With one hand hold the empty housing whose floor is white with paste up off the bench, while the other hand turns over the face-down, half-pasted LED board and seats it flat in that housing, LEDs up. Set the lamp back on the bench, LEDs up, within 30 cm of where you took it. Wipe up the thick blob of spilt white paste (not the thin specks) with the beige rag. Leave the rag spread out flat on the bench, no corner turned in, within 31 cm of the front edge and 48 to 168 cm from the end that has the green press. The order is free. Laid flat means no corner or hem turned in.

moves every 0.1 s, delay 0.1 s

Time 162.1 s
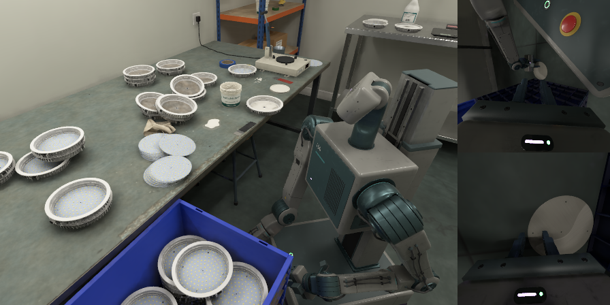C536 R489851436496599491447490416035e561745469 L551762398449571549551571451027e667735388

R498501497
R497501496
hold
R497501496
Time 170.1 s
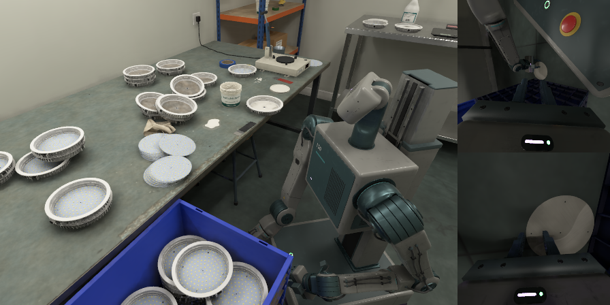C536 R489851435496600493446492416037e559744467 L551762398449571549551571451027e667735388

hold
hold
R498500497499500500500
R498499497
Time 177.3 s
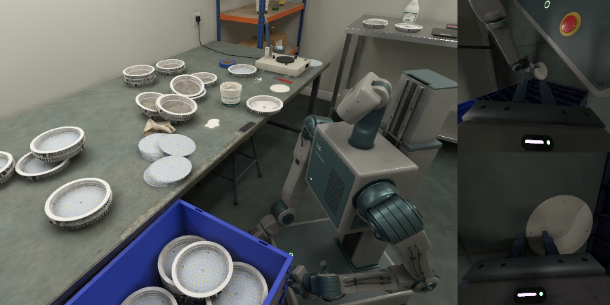C536 R488851435495600492447490416035e559744468 L551762398449571549551571451027e667735388

hold
hold
hold
hold
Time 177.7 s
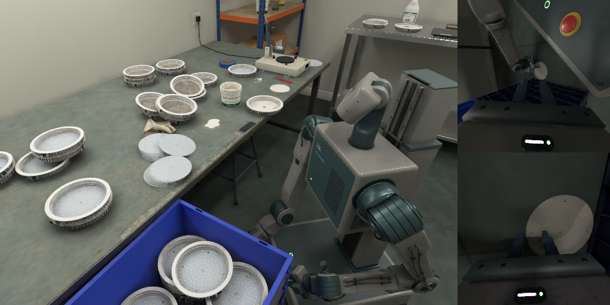C536 R488851435496600492447491416035e559744468 L551762398449571549551571451027e667735388

hold
hold
R499499499
R498499498501500500500
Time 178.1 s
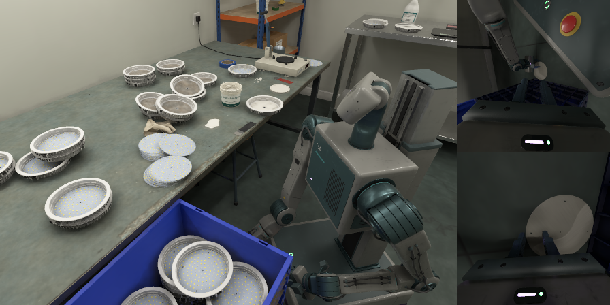C536 R488851435496600492447491416035e559744468 L551762398449571549551571451027e667735388

R498499497
R498499496
hold
R499499498500500500500
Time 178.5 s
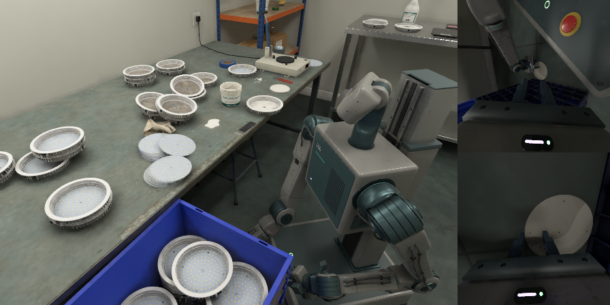C536 R488851435496600493447492416036e558743467 L551762398449571549551571451027e667735388

hold
hold
hold
R499500498
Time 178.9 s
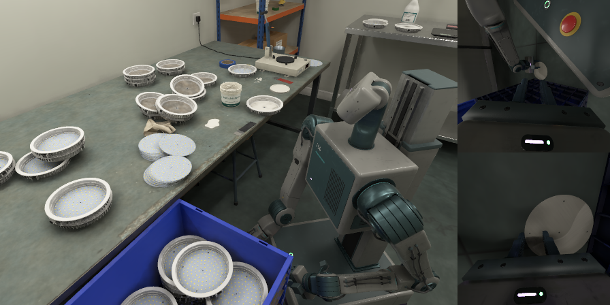C536 R488851435496600494447493416036e557743467 L551762398449571549551571451027e667735388

R499501499
hold
hold
hold
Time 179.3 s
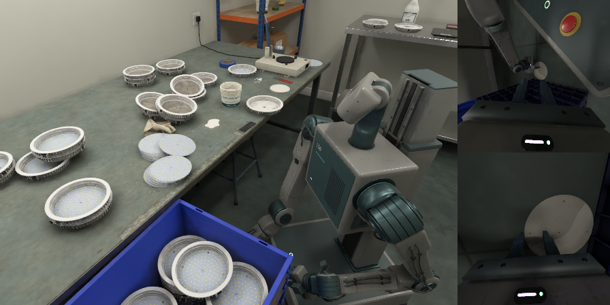C536 R488851435497600494447493416037e557743467 L551762398449571549551571451027e667735387

R499500498
R498500497
R498499496498500501500
R497498495
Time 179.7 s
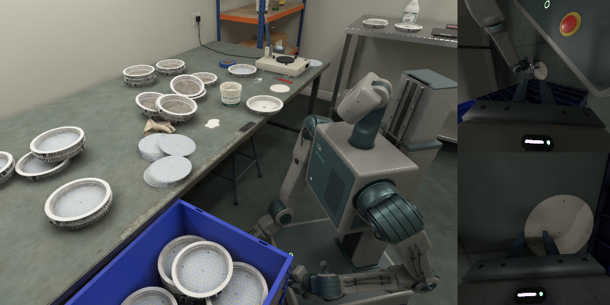C536 R488851435497600494447493416037e557743467 L551762398449571549551571451027e667735387

hold
hold
hold
R497497495
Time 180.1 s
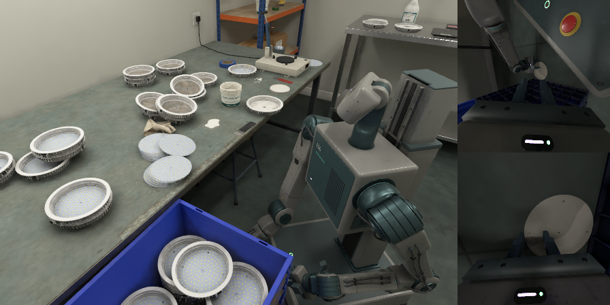C536 R488851435497600494446493416038e557743467 L551762398449571549551571451027e667735388

R497496495
hold
R497495496
hold
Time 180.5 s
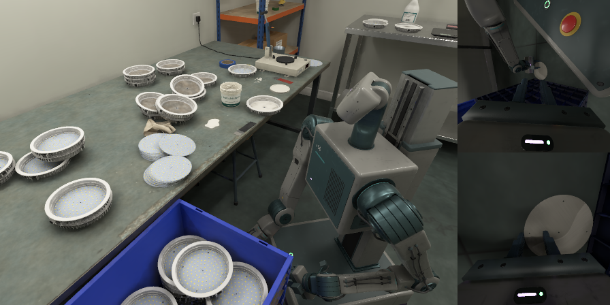C536 R488851435497600494446493416038e557743467 L551762398449571549551571451027e667735387

hold
hold
hold
hold
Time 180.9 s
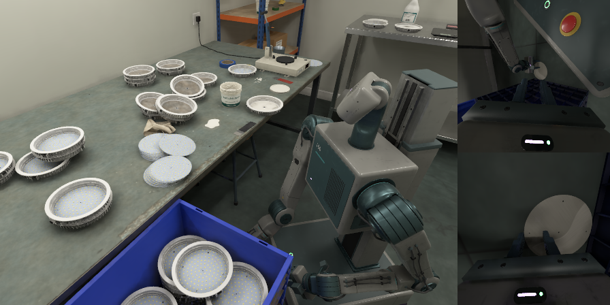C536 R488851435497600494447493416038e557743467 L551762398449571549551571451027e667735387

R497496495498500502500
R497495495497500502500
R498495495497500503500
hold
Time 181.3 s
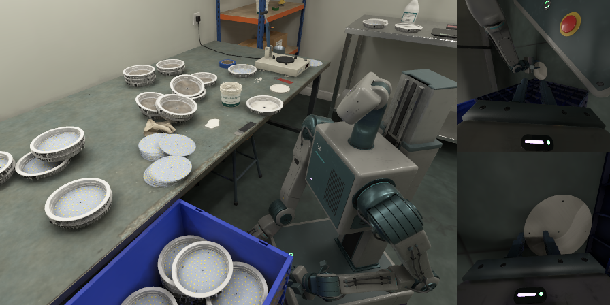C536 R488850435497600493447493416038e558743467 L551762398449571549551571451027e667735387

hold
R500499500
R500499500499500500500
hold
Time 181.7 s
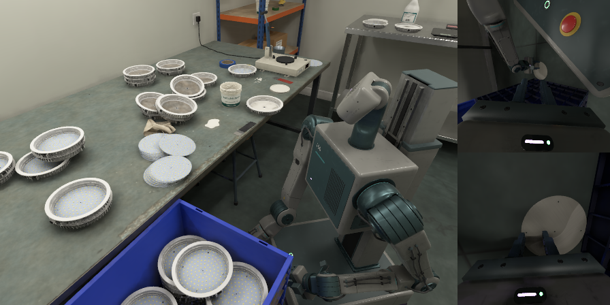C536 R487849433495599491447490416035e559744467 L551762397449571549551571451027e667735388

hold
hold
R501499502
R502499504
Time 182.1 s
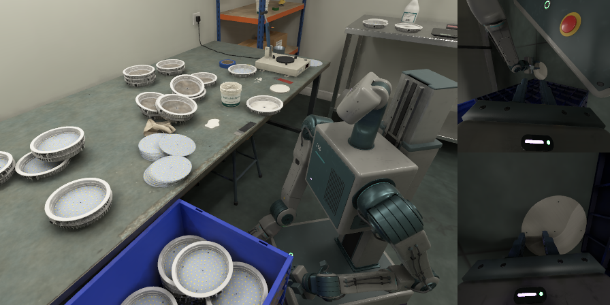C536 R487850433495599491447489416035e559744467 L551762398449571549551571451027e667735388

R504500506
R504501506
R503502504501500499500
R501502502502500499500
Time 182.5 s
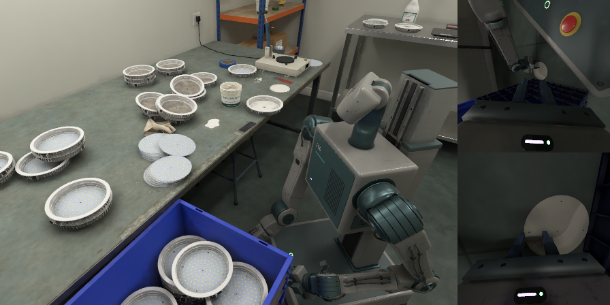C536 R488850435495599490447489416035e560744468 L551762398449571549551571451027e667735388

R500502500
R500501499502500499500
R500501499
hold
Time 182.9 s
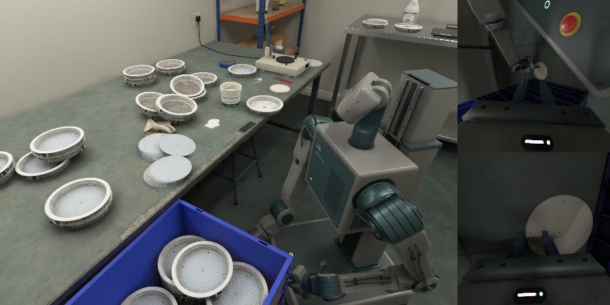C536 R488851435496600492447491416035e559744468 L551762398449571549551571451027e667735388

hold
hold
hold
R499499499
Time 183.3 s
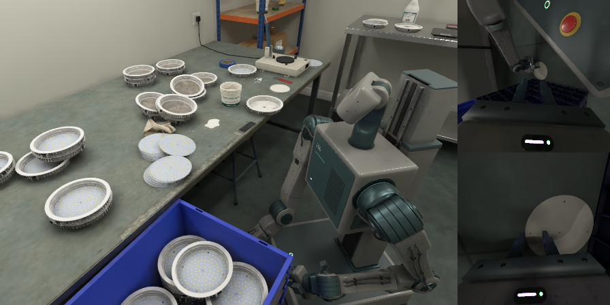C536 R488851435496600493447492416035e558743467 L551762398449571549551571451027e667735388

hold
R499499498
hold
hold
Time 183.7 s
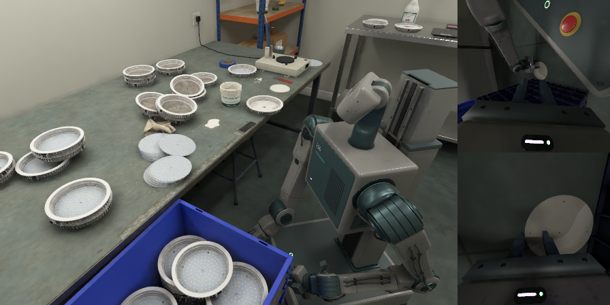C536 R488851435497600493447492416036e558743467 L551762398449571549551571451027e667735388

hold
R499498499
R499497498499500501500
R499496498
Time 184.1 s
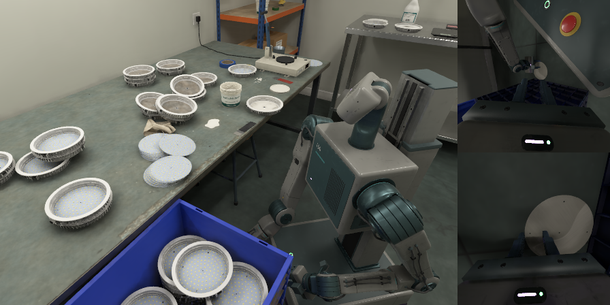C536 R488851435497600494447493416036e557743467 L551762398449571549551571451027e667735388

hold
hold
hold
hold
